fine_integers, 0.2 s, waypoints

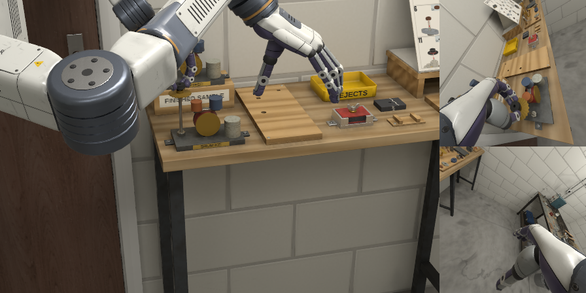R 621 -64 343, 0 0 -100, 100 0 0, 96, tips 15 -12 123, 21 106 124, 4 106 125, -13 107 122, -28 104 102. L 352 417 154, -1 1 -100, -67 -74 0, 18, tips 16 -30 124, 24 -64 125, 6 -63 125, -10 -41 57, -22 -41 52. Base. Camera 603 -1065 757, -9 88 -46, 100 10 -2
62098,-6408,34257,-22208,-22211,-12,9600,1497,-1203,12307,2110,10564,12424,396,10632,12533,-1253,10668,12163,-2813,10436,10223,35225,41726,15352,-29260,11343,118,1835,1555,-3047,12381,2358,-6425,12479,606,-6338,12483,-988,-4080,5682,-2164,-4072,5163,0,0,0

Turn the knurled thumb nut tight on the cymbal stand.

62137,-6422,34238,-22213,-22212,0,9600,1492,-1200,12307,2113,10562,12425,393,10631,12533,-1256,10665,12164,-2815,10434,10224,35190,41696,15359,-25681,18186,-28,357,1471,-3907,12181,2325,-5999,12356,606,-5935,12383,-991,-4219,5609,-2119,-4062,5183,3,-13,-5
